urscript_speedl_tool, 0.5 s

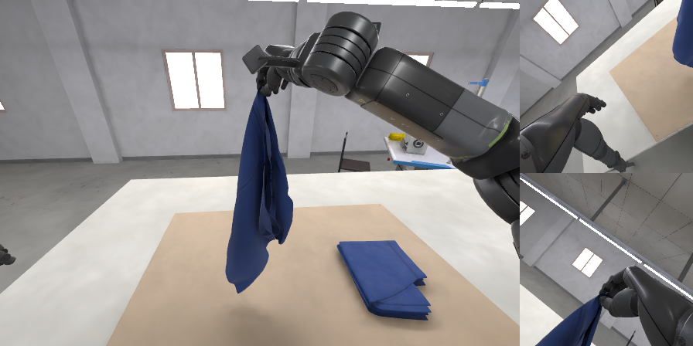R 12 18 485, -25 64 72, -22 -77 61, 0, tips 18 47 123, 23 61 126, 6 43 124, -12 47 122, -28 49 109. L -478 304 205, 0 100 0, 7 0 -100, 96, tips 15 12 123, 21 -106 124, 4 -106 125, -13 -107 122, -28 -104 102. Base. Head -4 25. Camera 714, 0 42 91, 100 0 0

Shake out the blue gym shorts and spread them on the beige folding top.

speedl(in_tool([0.007, 0.009, 0.009, 0.00, -0.07, 0.08]), a=5) # right
rq_move(255) # right
set_thumb([0.000, 0.000, 0.000]) # right
set_index([0.000, 0.000, 0.000]) # right
set_middle([0.000, 0.000, 0.000]) # right
set_ring([0.000, 0.000, 0.000]) # right
set_little([0.000, 0.000, 0.000]) # right
speedl(in_tool([0.071, -0.064, 0.018, 0.12, 0.32, -0.17]), a=5) # left
rq_move(12) # left
set_thumb([0.000, -0.012, 0.002]) # left
set_index([0.000, 0.012, 0.002]) # left
set_middle([0.000, 0.008, 0.000]) # left
set_ring([0.000, 0.014, 0.000]) # left
set_little([0.000, 0.010, 0.006]) # left
set_base([0.000, 0.000, 0.000])
set_head([0.00, 0.00])
